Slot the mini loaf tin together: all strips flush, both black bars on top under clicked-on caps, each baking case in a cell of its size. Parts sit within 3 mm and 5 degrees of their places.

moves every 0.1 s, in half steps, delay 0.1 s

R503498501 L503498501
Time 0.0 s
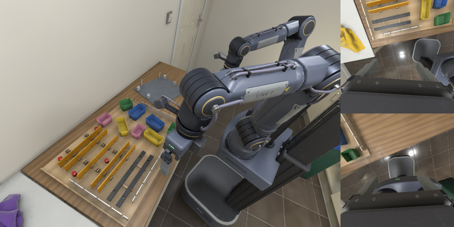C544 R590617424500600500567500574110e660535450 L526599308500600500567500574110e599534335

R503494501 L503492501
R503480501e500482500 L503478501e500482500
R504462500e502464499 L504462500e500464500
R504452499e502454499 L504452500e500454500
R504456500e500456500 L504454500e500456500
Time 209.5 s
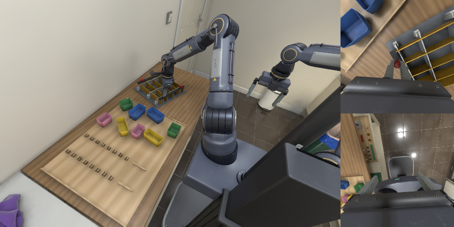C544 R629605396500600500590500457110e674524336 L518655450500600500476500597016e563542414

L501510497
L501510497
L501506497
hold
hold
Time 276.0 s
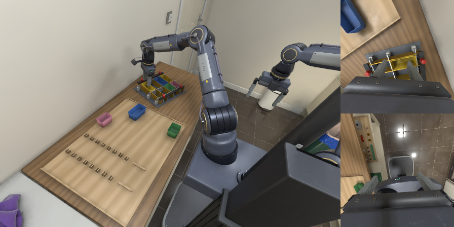C544 R629605396500600500590500457110e674524336 L488647464500600500457500590056e546555422

L484498435500538500500
L482498436500538500500
L482498434500538500500
L484498434500540500500
L484496434500538500500
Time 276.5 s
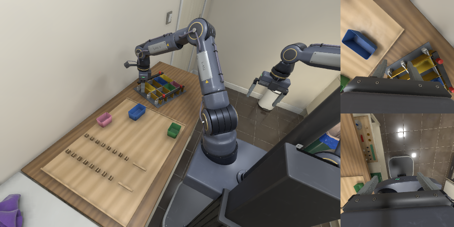C544 R629605396500600500590500457110e674524336 L484647447500600500491500600056e542548414

L484496435500538500500
L482498434500538500500
L484500434498538501500
L484498434498538501500
L486498439500538500500
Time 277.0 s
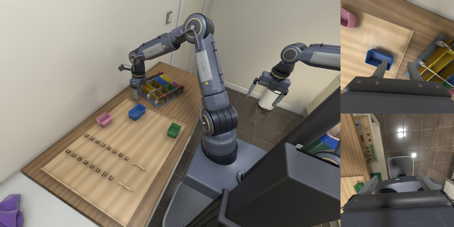C544 R629605396500600500590500457110e674524336 L479647429500600500529500596056e536541403

L485498444500534500500
L488498457500524500500
L491498471500516500500
L497498486
L500498494500502500500
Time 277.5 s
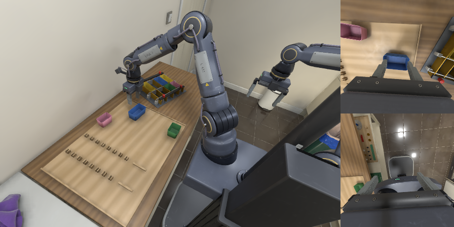C544 R629605396500600500590500457110e674524336 L476647418500600500550500587056e534540399

hold
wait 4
L507506495
L512516491
L521534488
L528548483
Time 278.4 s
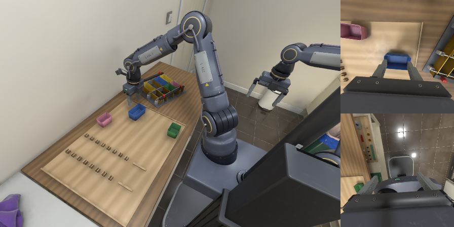C544 R629605396500600500590500457110e674524336 L477650417500600500551500586056e533540399

L523554487
L512550491
L505540496
L500526496
L501510497
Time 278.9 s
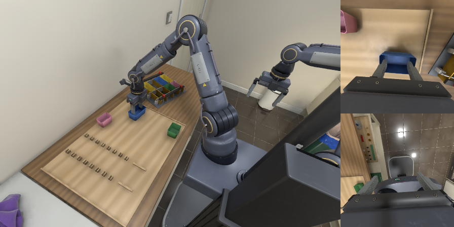C544 R629605396500600500590500457110e674524336 L481662415500600500551500586056e531544402

L501502497
hold
hold
L501498497500500500517
hold
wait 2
